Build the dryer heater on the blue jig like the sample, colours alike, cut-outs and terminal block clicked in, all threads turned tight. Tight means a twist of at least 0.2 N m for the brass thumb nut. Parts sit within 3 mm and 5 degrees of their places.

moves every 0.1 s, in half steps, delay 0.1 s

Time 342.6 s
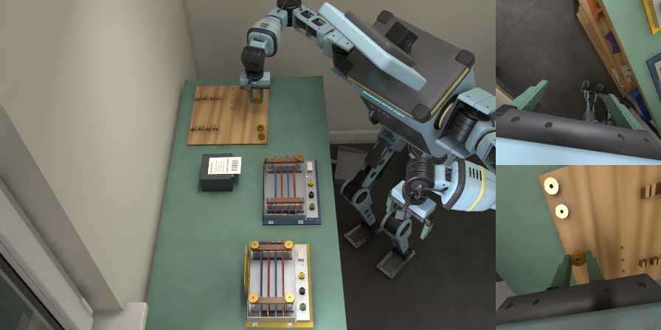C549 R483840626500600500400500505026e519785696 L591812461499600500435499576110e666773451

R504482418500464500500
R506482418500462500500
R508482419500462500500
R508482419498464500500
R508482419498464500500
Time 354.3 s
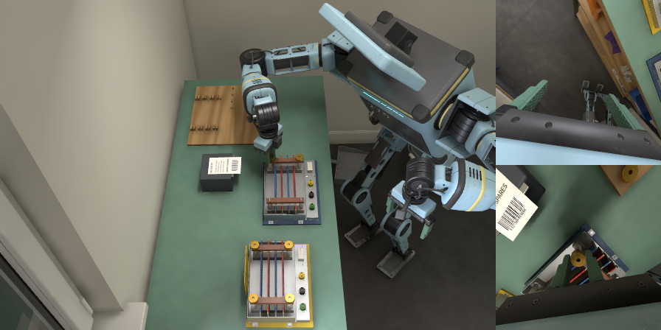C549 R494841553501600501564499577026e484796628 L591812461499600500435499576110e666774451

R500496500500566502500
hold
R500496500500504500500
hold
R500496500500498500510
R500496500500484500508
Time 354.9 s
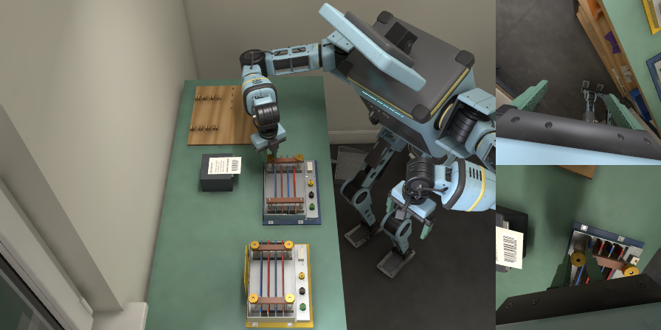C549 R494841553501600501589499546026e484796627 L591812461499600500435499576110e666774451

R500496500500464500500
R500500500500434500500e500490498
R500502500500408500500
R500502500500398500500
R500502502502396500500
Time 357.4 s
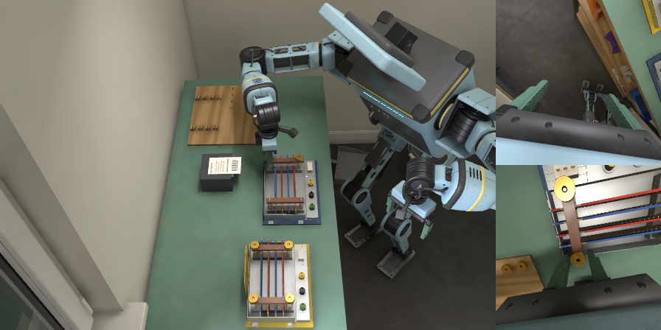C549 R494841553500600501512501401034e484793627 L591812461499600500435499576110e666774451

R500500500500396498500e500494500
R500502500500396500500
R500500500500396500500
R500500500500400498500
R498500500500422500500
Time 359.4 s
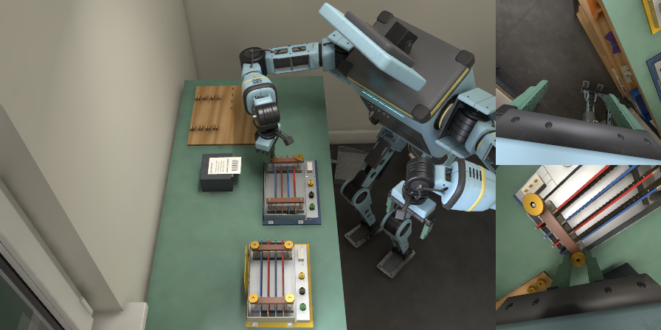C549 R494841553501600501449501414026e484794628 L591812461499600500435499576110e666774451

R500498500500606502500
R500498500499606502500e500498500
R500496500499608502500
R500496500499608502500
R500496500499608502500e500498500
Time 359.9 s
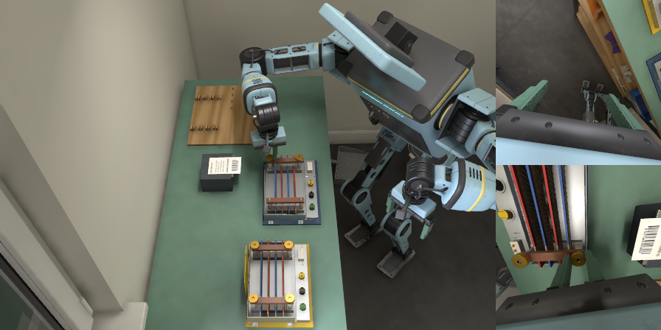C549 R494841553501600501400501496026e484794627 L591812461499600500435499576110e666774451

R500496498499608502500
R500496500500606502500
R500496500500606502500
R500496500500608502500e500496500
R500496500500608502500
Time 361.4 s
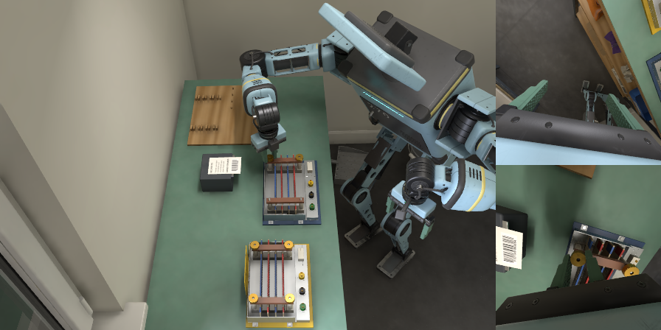C549 R494841553501600501589499545026e484797627 L591812461499600500435499576110e666774451

R500494500500484500510e499490502
R500496500500462500508
R500496500500434500500
R500502502502410500500
R500502500500398500500
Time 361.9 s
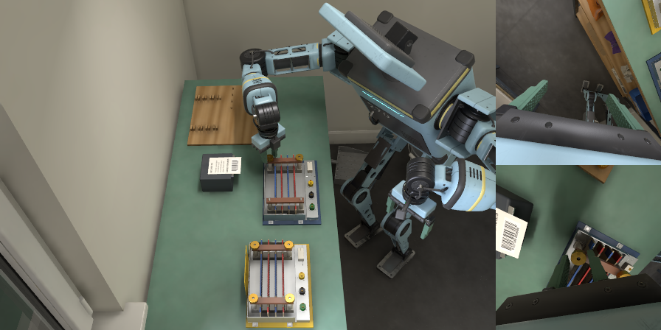C549 R494840552500600501574499568034e484795627 L592812461499600500435499576110e666774451

R500502500500394500500e499494504
R500502500502394500500
R500500500502396500500
R500500500501396498500
R500500502500396498500e500494500
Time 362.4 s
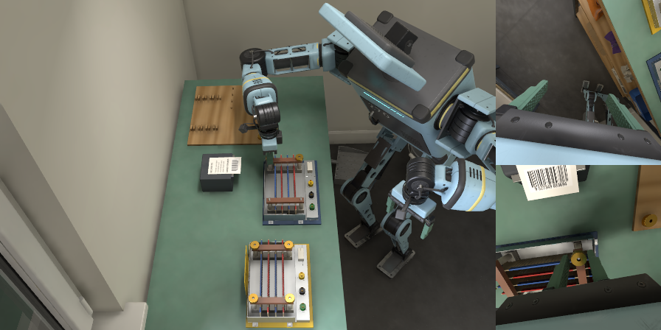C549 R494840552500600501486499599034e484795627 L591812461499600500435499576110e666774451

R500500502500396500500
R500500500500396500500
R500502500502394500500
R500502500502394500500e500496500
R500500500500396498500
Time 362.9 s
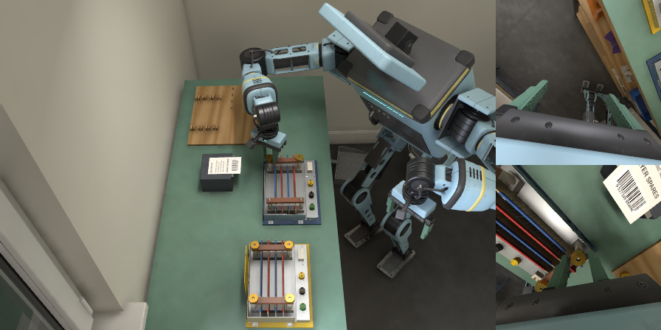C549 R494841553500600501410500544034e484795627 L591812461499600500435499576110e666774451

R500498500500396498500
R500502500500396500500
R500500498500396500500e500494498
R500500500500396500500
R500500500500396500500
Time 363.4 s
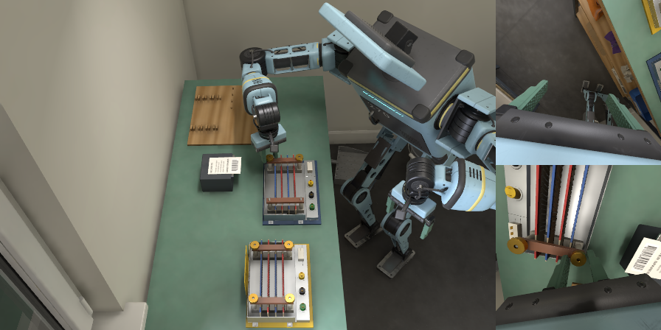C549 R494841553501600501413501451034e484794628 L591812461499600500435499576110e666774451

R500502500502394500500
R500500500502394500500e500494498
R500500500500396500500
R500500500500396498500
R500500500500396498500
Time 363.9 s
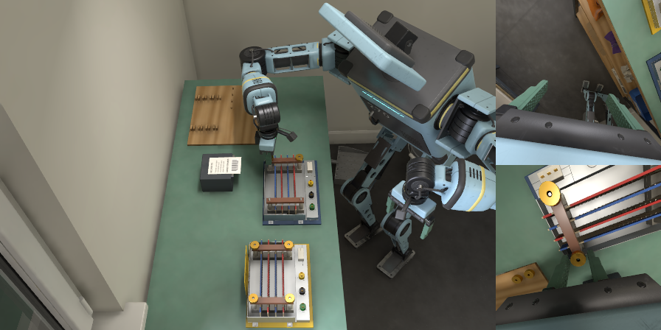C549 R494841552500600501492501400034e484793628 L591812461499600500435499576110e666774451

R500500500500396500500e500492498
R500500500500396500500
R500500500500396500500
R498502500500396500500
R498500500502400500500
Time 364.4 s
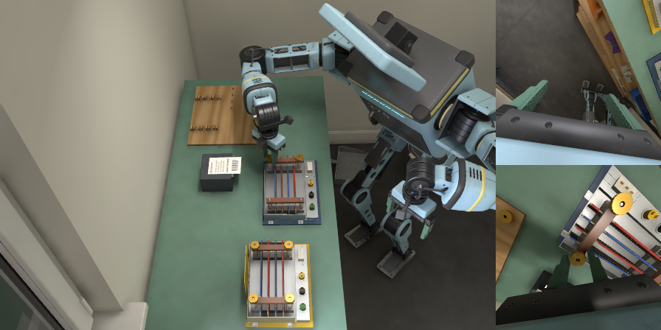C549 R494841552500600500578500437034e484793628 L592812461499600500435499576110e666774451

R500500500502422500500
R502500500500450500466
R500500500500488500500e500496500
R500500500500526500500
R500500500500566500500
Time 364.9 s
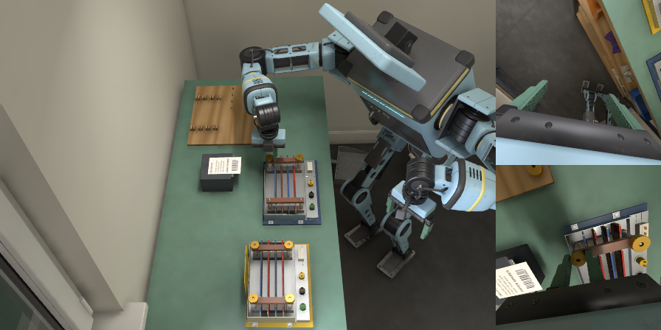C549 R494841552500600501599500490027e484793627 L591812461499600500435499576110e666774451

R500500500498594500500e500496500
R500498500498604500500
R500498500500606500500
R500498500500608500500
R500498500500608502500
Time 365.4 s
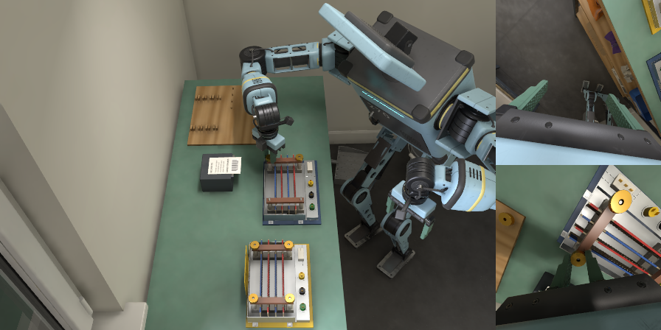C549 R494841552501600501561500421026e484793628 L591812461499600500435499576110e666774451

R500498500500606502500e500496500
R500498500500606502500
R500498500500608502500
R500498500500608502500
R500498500500606502500e500496498
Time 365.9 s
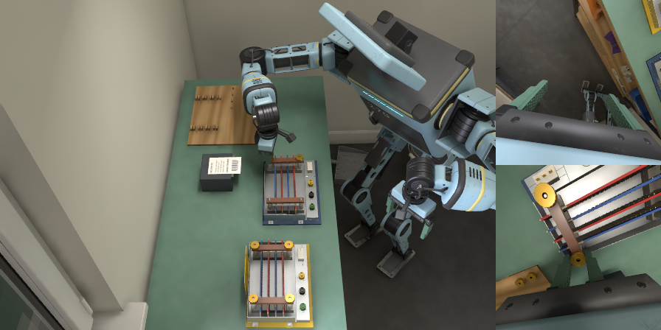C549 R494841553501600501467501406026e484794628 L591812461499600500435499576110e666773451

R500496500500606502500
R500496500499608502500
R500496500499608502500
R500496500498608500500e500498500
R500496498498608500500
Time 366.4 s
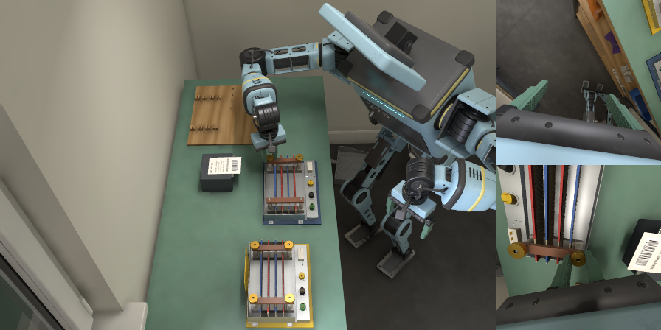C549 R494841553501600501403501477026e484795628 L591812461499600500435499576110e666774451

R500496498499606502500
R500496498500606502500e500498500
R500496498500608502500
R500496498499608502500
R500496500499606502500
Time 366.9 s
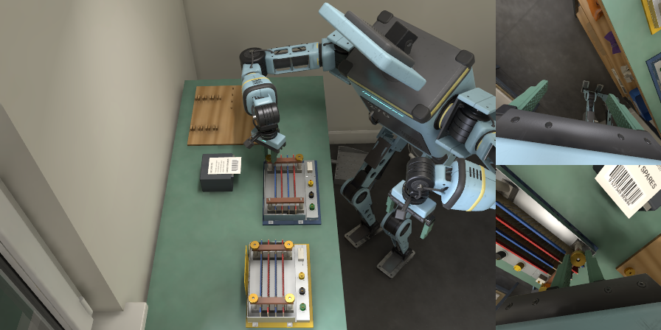C549 R494841553501600501428500569026e484795628 L591812461499600500435499576110e666773451

R500494500500606502500e500496498
R500494500500608502500
R498494500500608502500
R498494500500610502500e500498498
R498494500500610502500
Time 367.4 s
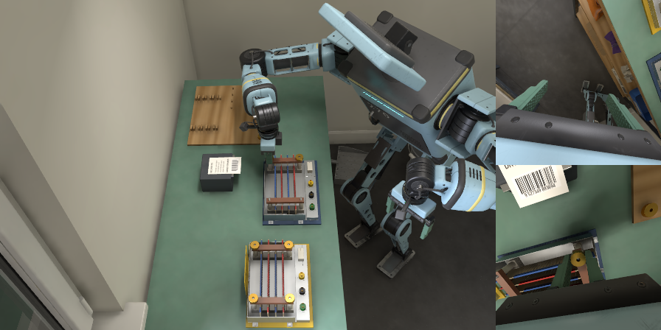C549 R494841553501600501518499598026e484796628 L591812461499600500435499576110e666774451

R498494500500612502500
R500494500500604502500e500498500
R500494500500566502500
hold
hold
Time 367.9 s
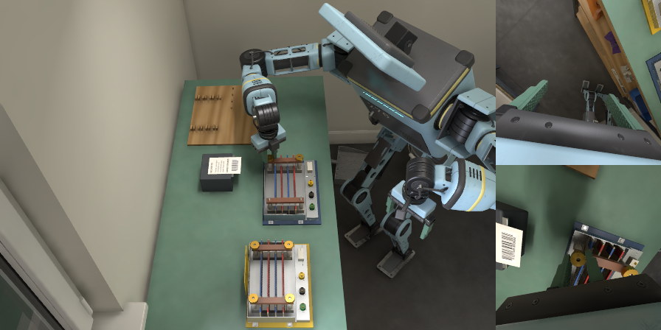C549 R494841552501600501588499547026e484796627 L591812461499600500435499576110e666774451

hold
R500494500500484500510
R500494500500462500508
R500498502500434500500
R500504500500410500500
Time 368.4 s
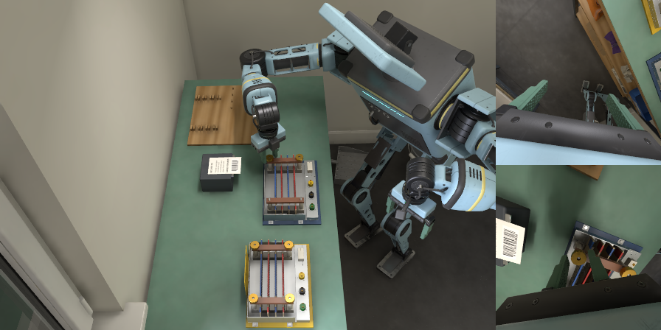C549 R494840552501600501582499557034e484796627 L591812461499600500435499576110e666774451

R500504500502398500500e500496498
R500502500502396500500
R500500500500396500500
R500500502500394500500e500496500
R500500502502394500500
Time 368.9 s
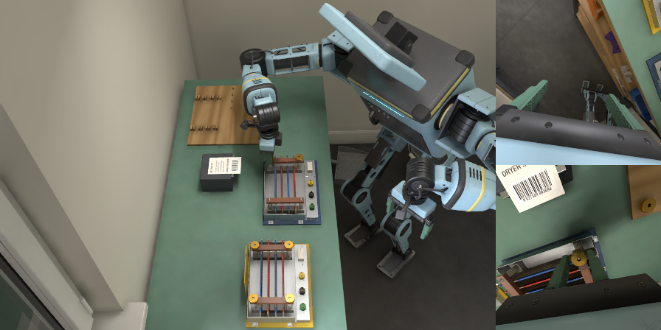C549 R494841552500600501506499600034e484795627 L591812461499600500435499576110e666774451

R500500500501396498500
R500500500500396498500e500496500
R500500500500396500500
R500500500500396500500
R500502500500396500500
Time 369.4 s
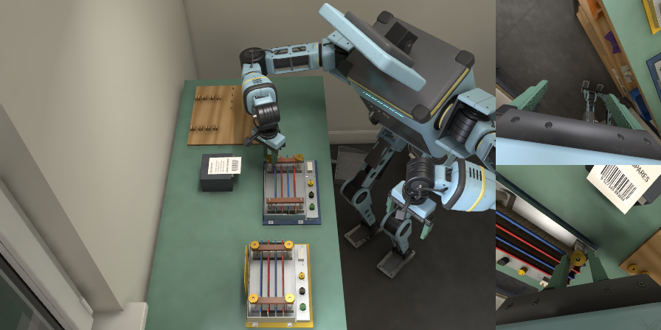C549 R494841553500600501421500561034e484794628 L591812461499600500435499576110e666774451

R500502500502396500500e500492498
R500500500502394500500
R500498498500394498500
R500500500500396498500
R500502500500396500500
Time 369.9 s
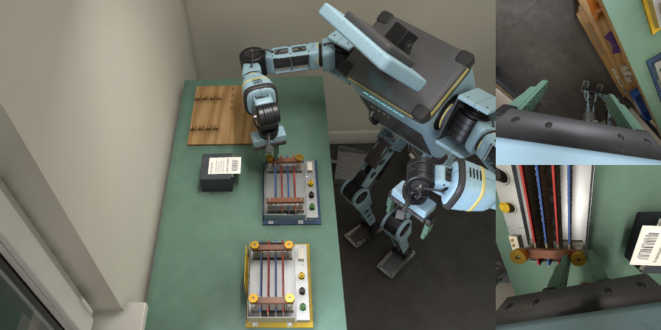C549 R494841552501600501405501468034e484794628 L591812461499600500435499576110e666774451

R500502500500396500500e500494500
R500500500500396500500
R498500500500396500500
R500500500502394500500
R500500500502396500500
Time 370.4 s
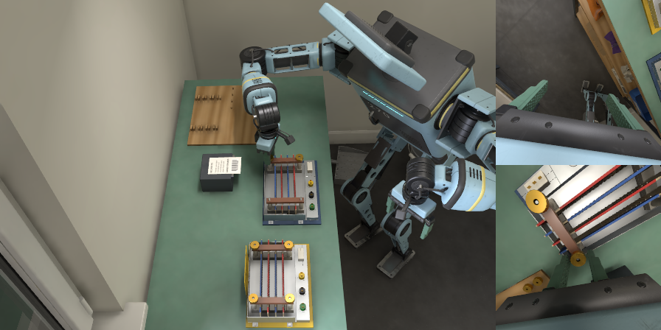C549 R494841552500600500473500404034e484794628 L591812461499600500435499576110e666774451

R500500500500396500500e499496504
R500500500500396498500
R500500500500396500500
R500500500500396500500e500494500
R500500500502394500500
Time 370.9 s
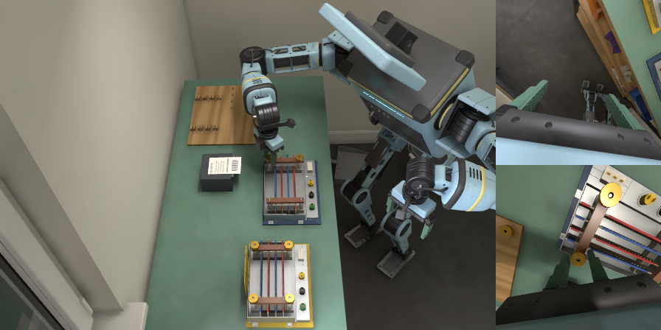C549 R494841552500600501564500423034e484794628 L591812461499600500435499576110e666774451

R500500500500400500500
R500502500500422498500
R500500500500452498466
R500500500500490500500
R500500500500526500500
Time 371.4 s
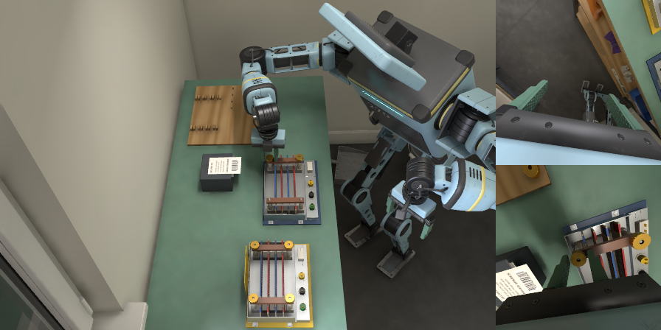C549 R494841552501600501599499490034e484793628 L591812461499600500435499576110e666774451

R500500500500564500500e500492498
R500500500500592502500
R500500500500604502500
R500500500500606502500
R500498500500608502500
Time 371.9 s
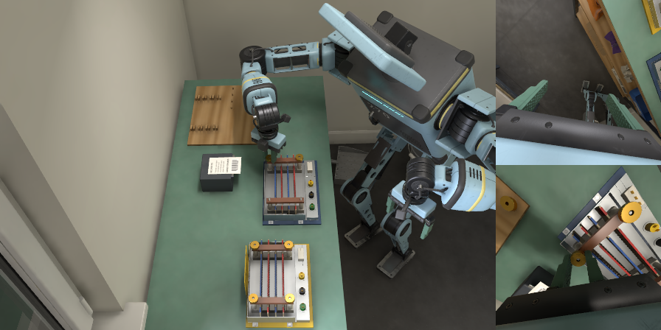C549 R494841552501600501576500435026e484793628 L591812461499600500435499576110e666774451

R500498500500608502500e500498500
R500498500500608502500
R500498500500606502500
R500498500500606502500
R500498500500608502500e500496498
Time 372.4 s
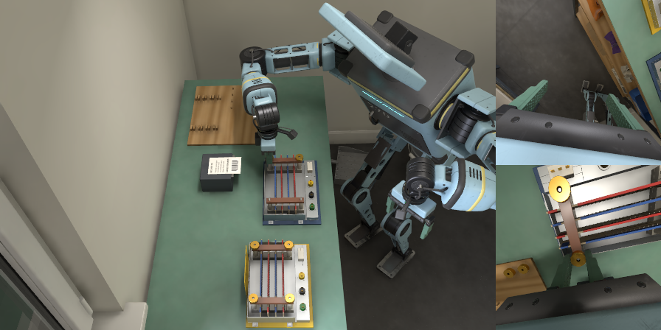C549 R494841553501600501486501401026e484794628 L591812461499600500435499576110e666774451

R500498500500608502500
R500498500500608500500
R500498500498606500500
R500496500499606502500e500496500
R500496500500608502500
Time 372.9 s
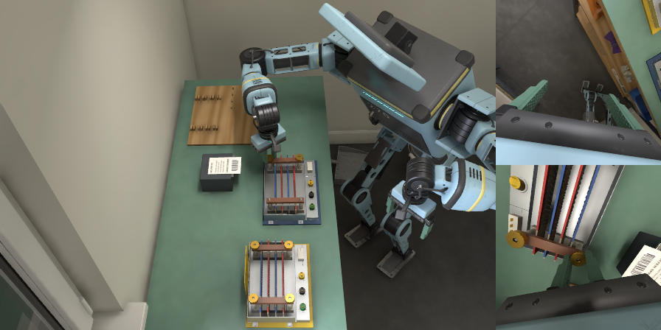C549 R494841553501600501409501458026e484795628 L591812461499600500435499576110e666774451

R500496498500608500500
R500496498498608500500
R500496498499608502500e500494498
R500496498499606502500
R500496500499606502500
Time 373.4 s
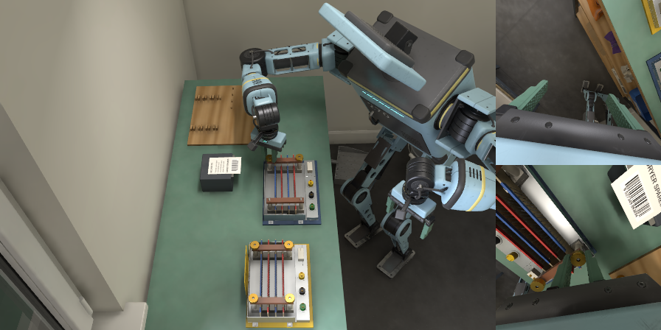C549 R494841553501600501415500553026e484795627 L591812461499600500435499576110e666774451

R500496500500608502500
R500496500500608502500
R500496498500606502500e500496498
R498496500500608502500
R500496500500610502500
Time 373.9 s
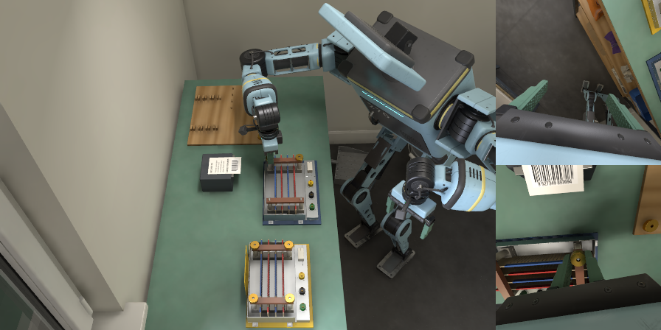C549 R494841553501600501498499600026e484795627 L591812461499600500435499576110e666774451

R500496500500612500500
R500496500498614500500e500496500
R500496500499608502500
R500498500500568500500
R500498498500526500500
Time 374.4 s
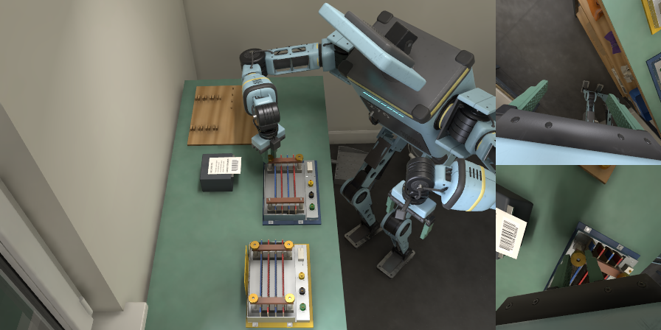C549 R494841553500600501583500556027e484796628 L591812461499600500435499576110e666774451

hold
hold
R500498500500502500512
hold
hold
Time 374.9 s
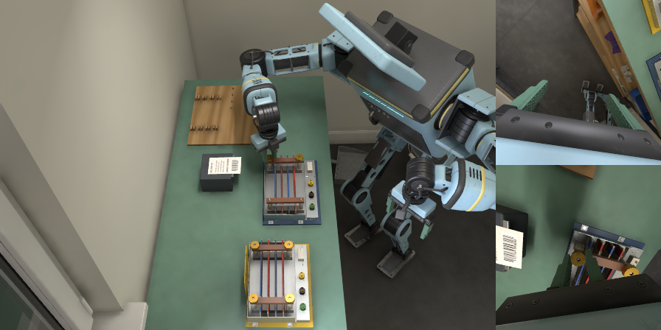C549 R494841553501600501589499547026e484796627 L591812461499600500435499576110e666774451

R500502500500502500500
R500502500
hold
hold
R500484500
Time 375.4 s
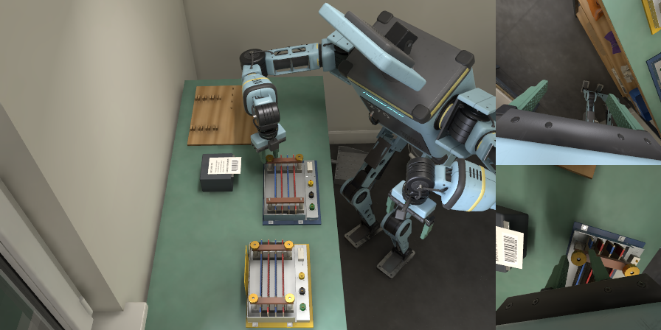C549 R494841553500600501589499545038e484796627 L591812461499600500435499576110e666774451

R500468502
R498458515500496500500
R494460533500492500504
R490472558500484500500
R486488582500478500500
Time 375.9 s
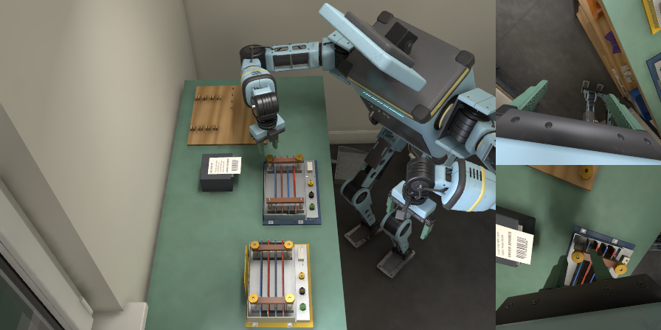C549 R493832557500600500587499549042e484793630 L591812461499600500435499576110e666774451

R485504595500474500500
R484514597500472500500
R484520599502470500500e529494604
R484522597501470498500e536492602
R484524597500472498500e545494602
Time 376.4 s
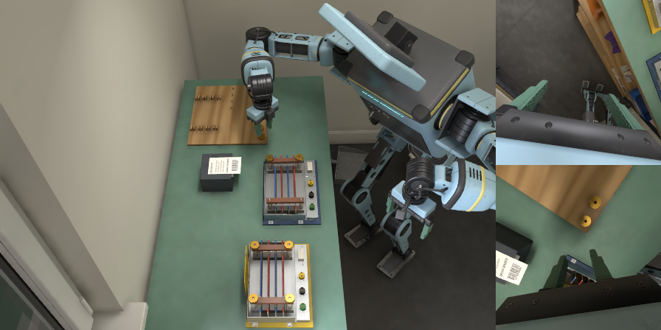C549 R489834583500600500572500570042e488792656 L591812461499600500435499576110e666774451

R484530593500472500500e549490597
R486538584500476500500
R489544569500480500500
R493548545
R497544519
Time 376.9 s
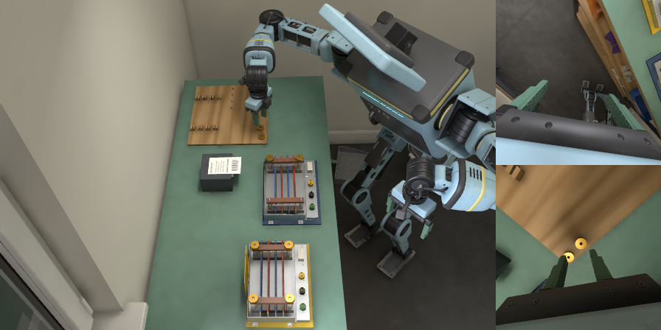C549 R486844605500600500555500584042e501790679 L591812461499600500435499576110e666774451

R498532507
R498520500
R500510500500500500500
R500506500
hold
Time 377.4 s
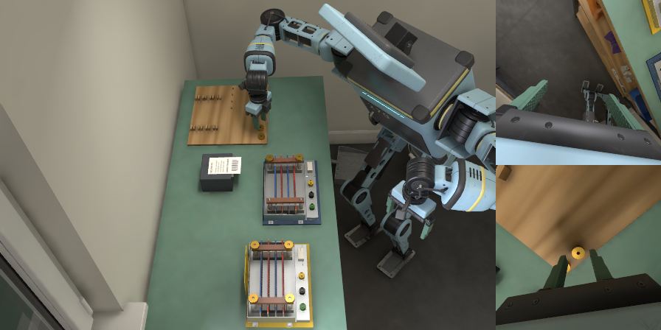C549 R486851607500600500554500584042e503791681 L591812461499600500435499576110e666774451

hold
hold
R501514498
R501526498
R502530500
R500524500
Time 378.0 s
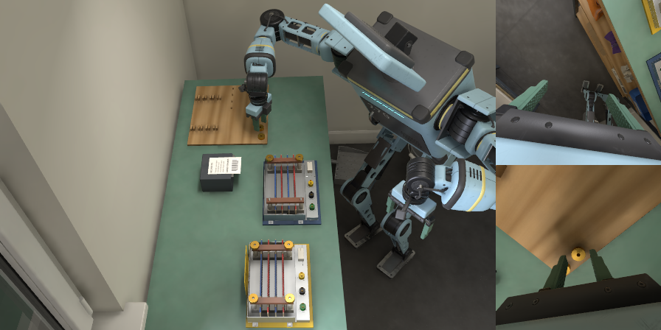C549 R486854607500600500554500584042e503791681 L591812461499600500435499576110e666774451

R500514500
hold
hold
hold
R500500500500498500460
R500500500500498500460
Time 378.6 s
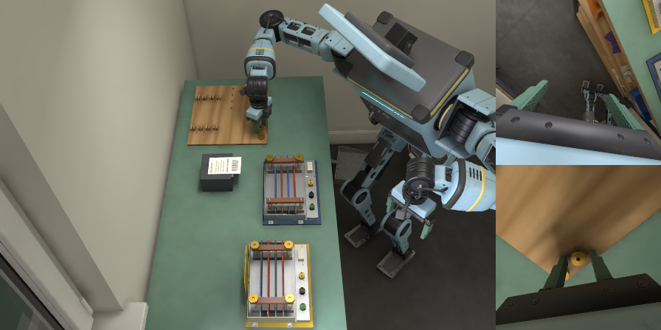C549 R486857607500600500554500584042e503792681 L591812461499600500435499576110e666774451

R500500500500500500466
hold
hold
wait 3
R500482500
R500464500
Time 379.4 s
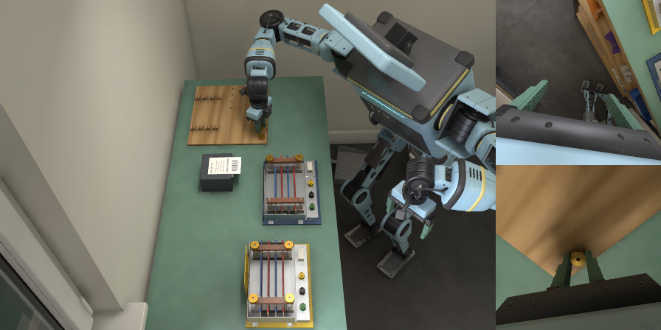C549 R486857607500600500554500584026e503792681 L591812461499600500435499576110e666774451

R501444496
R505432486500496500500
R514434459500486500500
R524448432502476500500
R528462416502468500500
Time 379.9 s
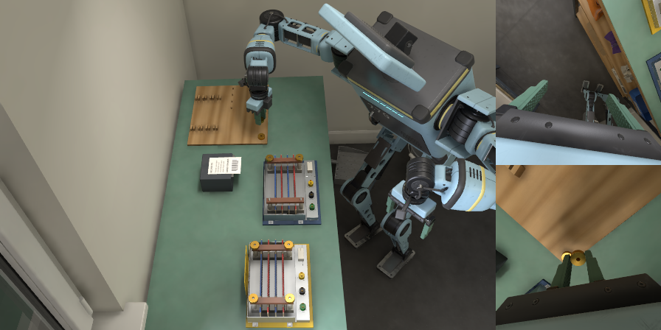C549 R488843603500600500550500587026e501790678 L592812461499600500435499576110e666774451

R529472412500464500500e453504411
R529480412500462500500e458504408
R531484412498462500500e464504406
R531486412500462500500e469504403
R531484410500464500500e476500397
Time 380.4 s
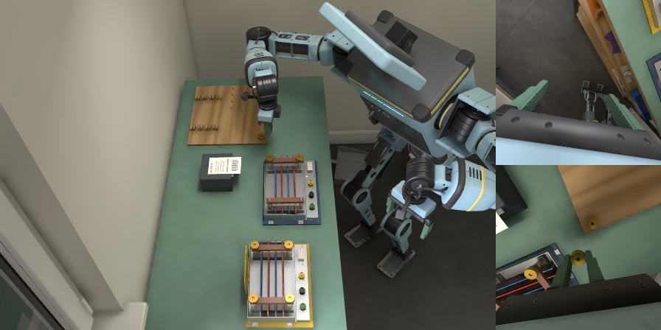C549 R495835579500600500519500598026e488792654 L591812461499600500435499576110e666774451

R531484410498464500500
R533486411498462500500
R533484411500462500500
R531484412500464500500
R531484412500464498500e506476412
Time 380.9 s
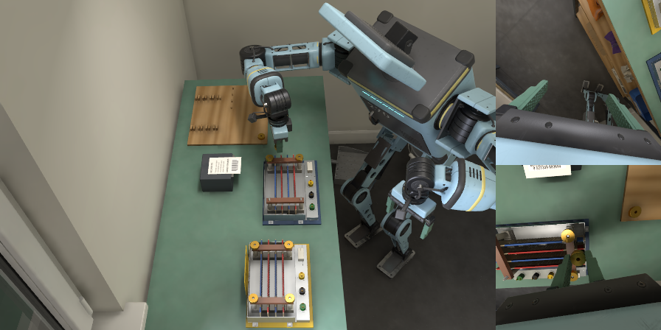C549 R503831554500600500484500599026e484792626 L591812461499600500435499576110e666774451

R531484412500462500500e513462412
R531484412498462500500e519470413
R531486410498464500500e526484409
R531488410500464500500e531488412
R531490412500464500500
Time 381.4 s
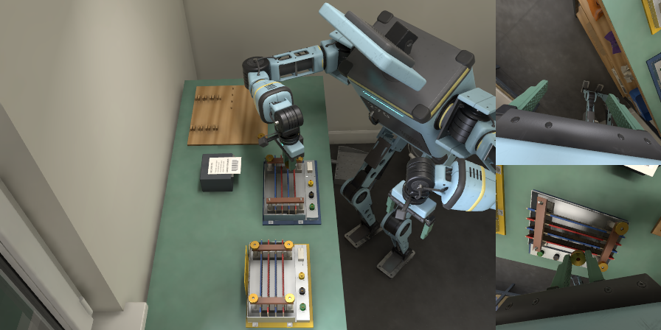C549 R511827530501600500451500587026e488786601 L591812461499600500435499576110e666774451

R532502414498470500500
R529516420498478500500
R519532446
R510542473
R502538491500500498500
